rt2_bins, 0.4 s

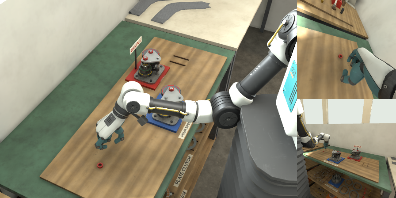R 572 -120 72, 0 0 -100, 84 54 -1, 16, tips 17 25 106, 17 69 108, 6 43 74, -10 40 66, -21 39 59. Camera 421 648 1074, 2 -71 -70, -100 -3 1

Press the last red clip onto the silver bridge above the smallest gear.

0 156 158 109 129 128 165 211 128 128 128 128 128 128 128 128 128 128 128 128 128 128 128
